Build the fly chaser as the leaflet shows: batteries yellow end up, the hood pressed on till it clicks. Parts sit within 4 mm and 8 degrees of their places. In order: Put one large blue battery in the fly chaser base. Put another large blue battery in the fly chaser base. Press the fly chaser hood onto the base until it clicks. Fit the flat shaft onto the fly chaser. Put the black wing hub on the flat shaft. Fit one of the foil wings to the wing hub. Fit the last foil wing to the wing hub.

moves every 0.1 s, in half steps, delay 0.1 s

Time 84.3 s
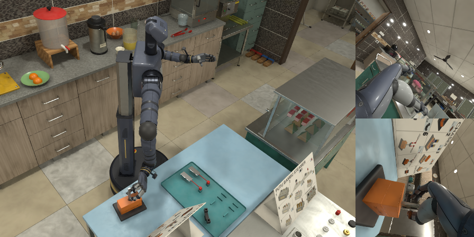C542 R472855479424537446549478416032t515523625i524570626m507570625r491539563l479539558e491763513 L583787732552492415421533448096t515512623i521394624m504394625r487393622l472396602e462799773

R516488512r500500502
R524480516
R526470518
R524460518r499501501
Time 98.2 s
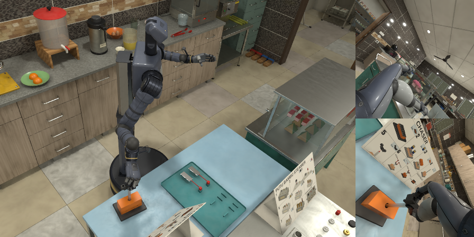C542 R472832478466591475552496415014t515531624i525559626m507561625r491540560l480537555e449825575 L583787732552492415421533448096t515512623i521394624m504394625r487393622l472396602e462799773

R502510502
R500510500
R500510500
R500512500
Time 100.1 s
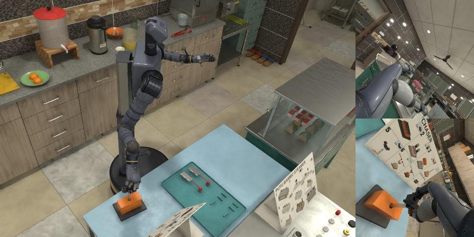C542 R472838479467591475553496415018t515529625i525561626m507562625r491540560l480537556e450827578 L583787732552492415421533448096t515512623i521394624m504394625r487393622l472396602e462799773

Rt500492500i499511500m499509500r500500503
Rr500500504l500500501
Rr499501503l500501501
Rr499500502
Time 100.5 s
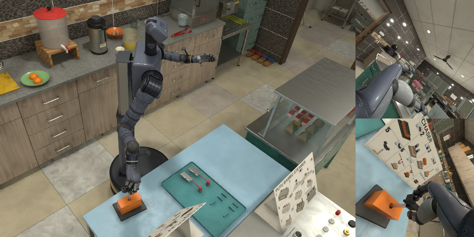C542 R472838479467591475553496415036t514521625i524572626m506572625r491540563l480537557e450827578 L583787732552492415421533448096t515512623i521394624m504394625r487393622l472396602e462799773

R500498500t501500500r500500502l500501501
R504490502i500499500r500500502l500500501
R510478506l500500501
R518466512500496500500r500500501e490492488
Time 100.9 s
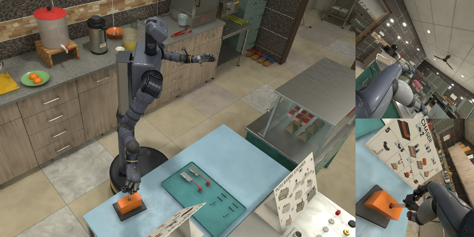C542 R472837479467591475553496415037t515520624i524573626m506573625r490540565l479538558e450827578 L583787732552492415421533448096t515512623i521394624m504394625r487393622l472396602e462799773

R528458516500490500500l500501501
R542460520500480500500
R556466524500474500500
R570478527500468502500
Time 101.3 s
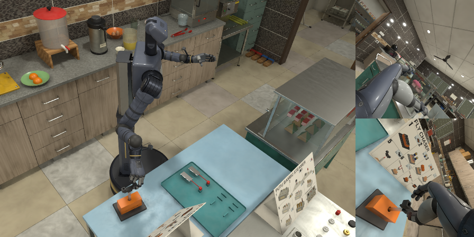C542 R478829482469591472559496420037t515521624i524572626m506573625r490540566l479539559e449826575 L583787732552492415421533448096t515512623i521394624m504394625r487393622l472396602e462799773

R578490527500462502500e498494490
R580504529502460500500e498496494
R580514529502462500500e502500496
R580522527500462500500e506502494
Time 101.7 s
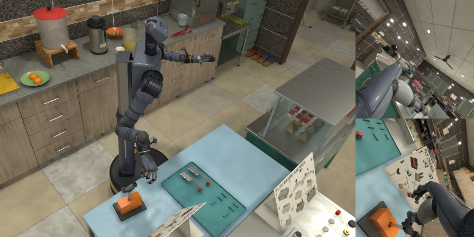C542 R497827489477590464581497441037t515521624i524572626m506573625r490540566l479539559e449825573 L583787732552492415421533448096t515512623i521394624m504394625r487393622l472396602e462799773

R580526527502460500500e506502492
R578528525502460500500e508500488
R576530523502462500500e510500486
R576534525502462500500e510500484
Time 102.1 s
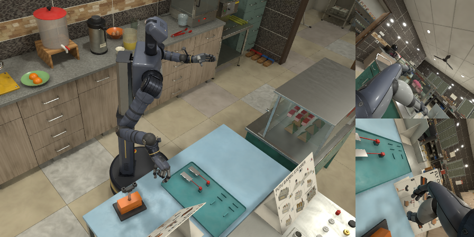C542 R512832494486591460593498463037t515521624i524572626m506573625r490540566l479539559e450825571 L583787732552492415421533448096t515512623i521394624m504394625r487393622l472396602e462799773

R574536525502462500500
R572536523504460500500
R572536523504460500500
R572538523502462502500
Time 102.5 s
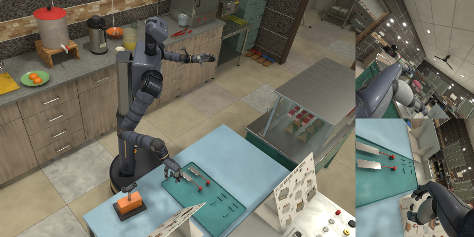C542 R529840499497591459600499492037t515521624i524572626m506573625r490540566l479539559e453825567 L583787732552492415421533448096t515512623i521394624m504394625r487393622l472396602e462799773

R570538523502462502500
R568540521504462500500
R566540521504460500500
R566540523504460502500
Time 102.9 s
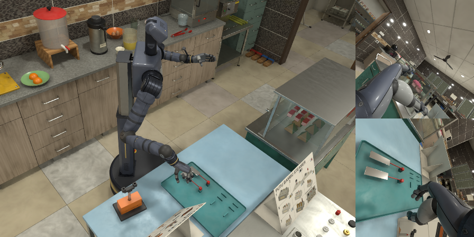C542 R545848504507592462598501520037t515521624i524572626m506573625r490540566l479539559e459825560 L583787732552492415421533448096t515512623i521394624m504394625r487393622l472396602e462799773

R566540523504462502500
R564542521504462500500
R560542521504462500500
R552538520504466500500
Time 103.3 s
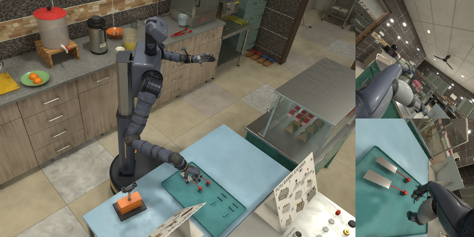C542 R559857509516593468588501548037t515521624i524572626m506573625r490540566l479539559e467823552 L583787732552492415421533448096t515512623i521394624m504394625r487393622l472396602e462799773

R544534518502472500500
R534526514502478500500
R524518510502484500500
hold
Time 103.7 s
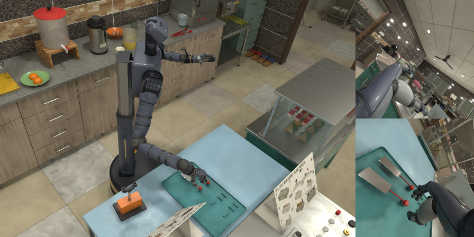C542 R569865513522594474575501566037t515521624i524572626m506573625r490540566l479539559e476822548 L583787732552492415421533448096t515512623i521394624m504394625r487393622l472396602e462799773

R502502502
hold
hold
Rt500499500i500502500
Rt500492501i499510501m499491495
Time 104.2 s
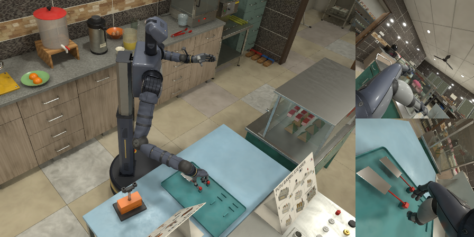C542 R571866513523594475573500569037t515521624i524572626m506573625r490540566l479539559e478822547 L583787732552492415421533448096t515512623i521394624m504394625r487393622l472396602e462799773

Rt500481501i496522501m499475477
Rt500473499i494527498m500474462
Rt500476498i496522497m499483460
Rm501495474
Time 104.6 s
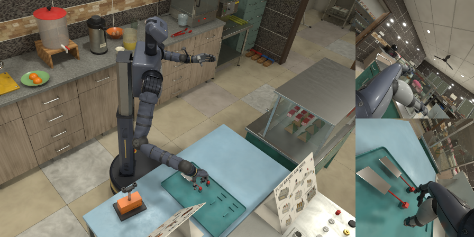C542 R571866513523594475573500568059t515498625i520598626m505546593r490540566l479539559e478822547 L583787732552492415421533448096t515512623i521394624m504394625r487393622l472396602e462799773

Ri497504499
Rm500500496
Rt500499500m500500498
R500504500t500512501i499492501
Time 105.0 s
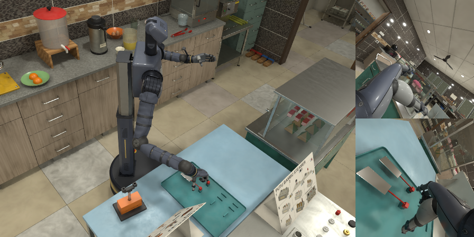C542 R571866513523594475573500568071t515488623i516606624m506544575r490540566l479539559e478822547 L583787732552492415421533448096t515512623i521394624m504394625r487393622l472396602e462799773

R502514500500498500500t500516501i499489501
R504522500t500513501i499488501
R504526500500498498500i500487500
R502528498i500487500
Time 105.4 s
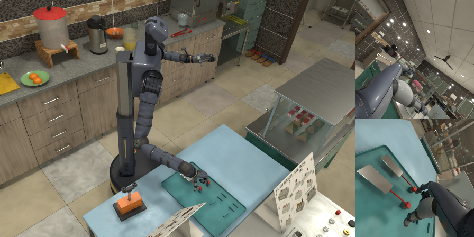C542 R571869513523594475572500569049t515504627i515593625m506544574r490540566l479539559e479823547 L583787732552492415421533448096t515512623i521394624m504394625r487393622l472396602e462799773

R502526498t500502498i500488500
R502522498t500508499i500487500
R502516498t500510500i500490500
R502508498t500511500i500495500
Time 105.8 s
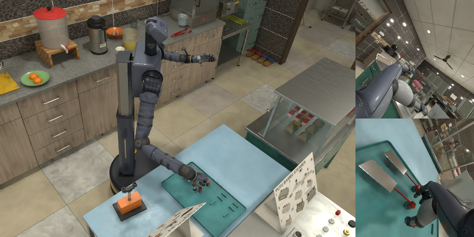C542 R572875513524594476572500569036t515509624i515576625m506544574r490540566l479539559e480824548 L583787732552492415421533448096t515512623i521394624m504394625r487393622l472396602e462799773

Rt500511500i500497500
Rt500499500i500499500
Rt501503500i501492499m500500499r500500499
Rt500502500i500499500m500500501r499500500
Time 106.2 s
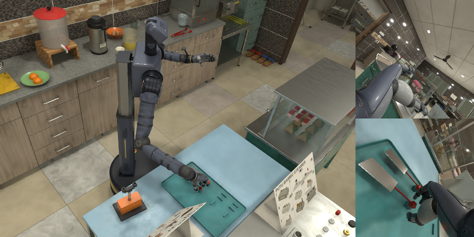C542 R572875513524594476572500569026t515517625i515572625m506543574r490540566l479539559e481824548 L583787732552492415421533448096t515512623i521394624m504394625r487393622l472396602e462799773

Rt500505500m500500501r499500500
Rt499505500i499497501r500500501
Rt500505500i500496500
Rt500505500i500494500
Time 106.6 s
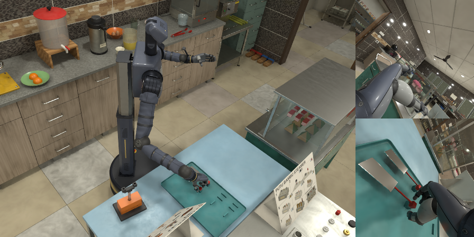C542 R572875513524594476572500569019t515522625i515569626m506543575r490540566l479539559e481824548 L583787732552492415421533448096t515512623i521394624m504394625r487393622l472396602e462799773

Rt500505500i500493500
Rt500505500r500500499
Rt500505500i501494500
Rt500505500i501493500
